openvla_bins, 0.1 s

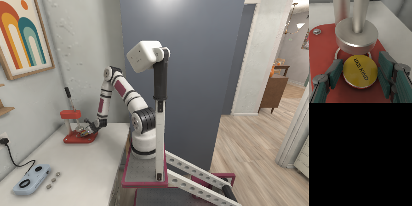R -557 233 1149, -73 38 57, 36 -49 79, 56. Camera 726, 0 -92 -40

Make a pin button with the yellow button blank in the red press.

122 128 130 128 128 128 109
